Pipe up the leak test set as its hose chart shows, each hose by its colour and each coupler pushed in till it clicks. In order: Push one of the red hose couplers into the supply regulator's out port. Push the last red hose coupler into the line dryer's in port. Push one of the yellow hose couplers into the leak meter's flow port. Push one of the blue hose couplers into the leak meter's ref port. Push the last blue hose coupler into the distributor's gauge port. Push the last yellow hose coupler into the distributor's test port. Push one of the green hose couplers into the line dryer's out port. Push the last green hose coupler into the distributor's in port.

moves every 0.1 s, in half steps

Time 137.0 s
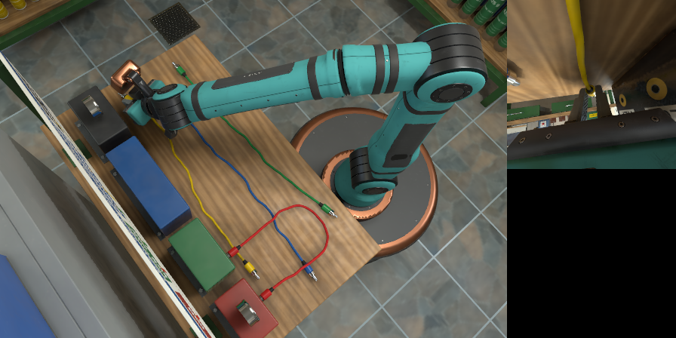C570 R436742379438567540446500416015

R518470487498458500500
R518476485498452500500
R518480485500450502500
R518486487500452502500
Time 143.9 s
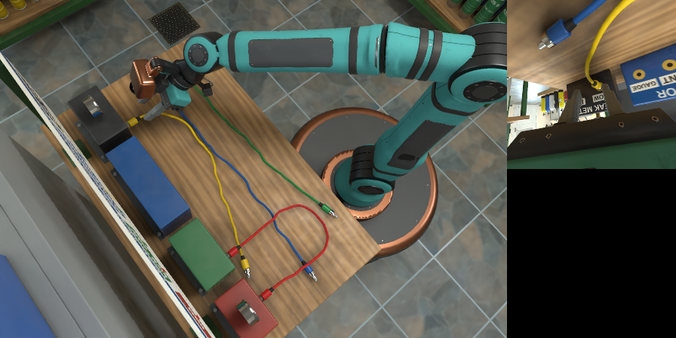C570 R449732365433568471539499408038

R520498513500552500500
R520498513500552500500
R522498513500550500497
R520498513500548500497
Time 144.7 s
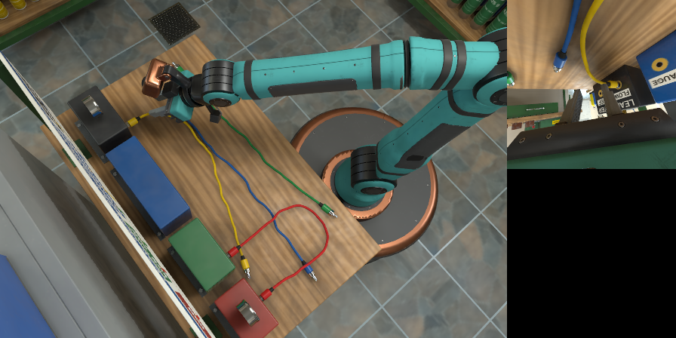C570 R455732369429569511483498402035

R520496515500552500500
R520498515500552500500
R521498517498552500500
R525502517498552500500
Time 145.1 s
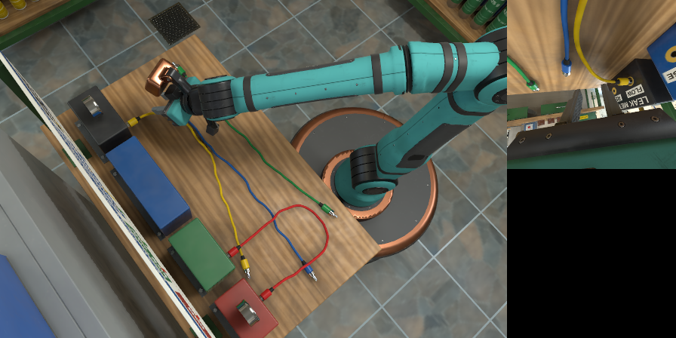C570 R458733372435570530456498410035

R531508520500548500500
R537516521500542500500
R541522523500536500500
R537522521500528500500
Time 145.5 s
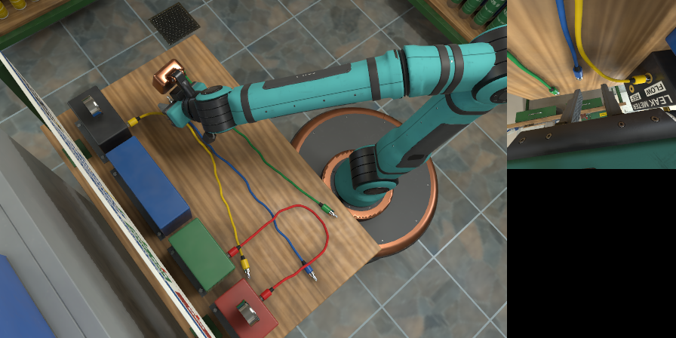C570 R463735375444570544436497423035

R530520516500520500500
R522514511
hold
hold
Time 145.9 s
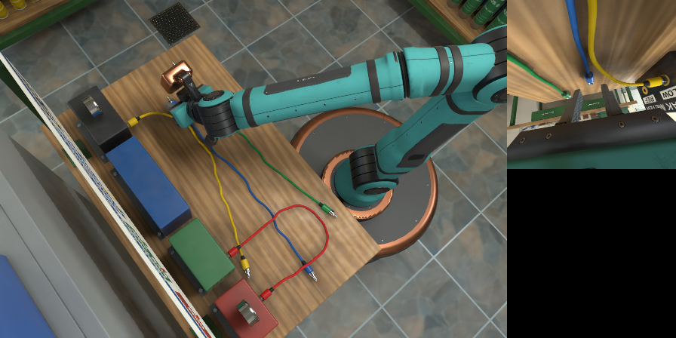C570 R466738377448570549430497429035

hold
hold
R502502502
R502508502500500500503
R501516506
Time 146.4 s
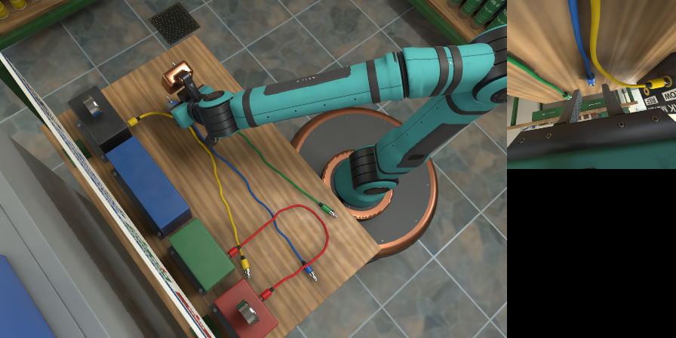C570 R466739377448570549430498429038

R501522506
R499522508
R501518506500500500483
R500510502502500500500
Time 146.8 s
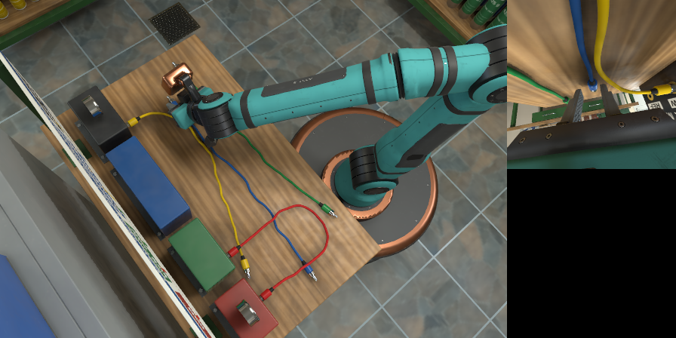C570 R466742378448570549430498429032

R502506498504500497500
R501506496
R502510498
hold
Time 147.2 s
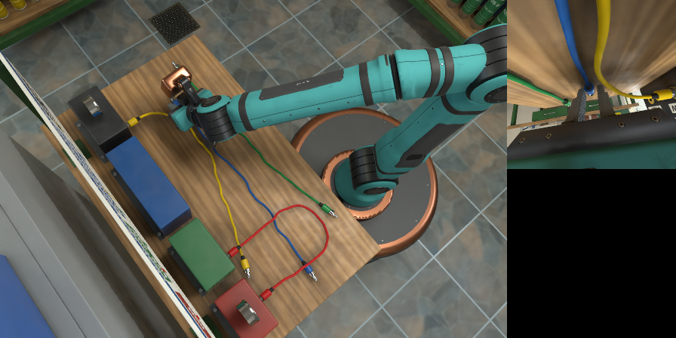C570 R466744378449570550430500429021

R504504499
hold
hold
R502498500500500500479
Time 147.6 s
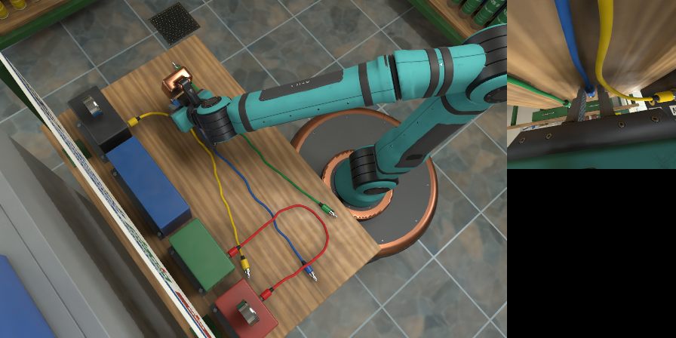C570 R466745378449570550430500429021

hold
hold
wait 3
R498490502500496500500
R495482505500490500500
